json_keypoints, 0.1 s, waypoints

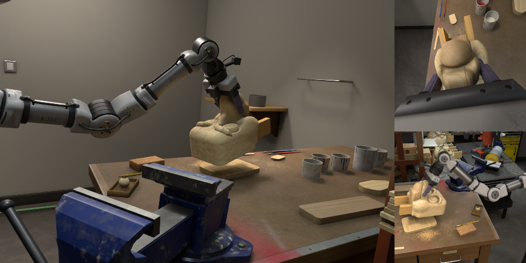R 752 559 1134, 31 53 -79, 87 -49 0, 74. Camera 949 -440 1243, -29 94 -19, 95 31 7
{"arm": {"points": [715.2, 495.5, 1229.1, 711.2, 582.2, 1134.0, 792.6, 535.9, 1134.4]}}

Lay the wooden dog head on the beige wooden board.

{"arm": {"points": [708.5, 530.2, 1187.7, 710.1, 607.4, 1086.7, 780.1, 561.2, 1087.4]}}
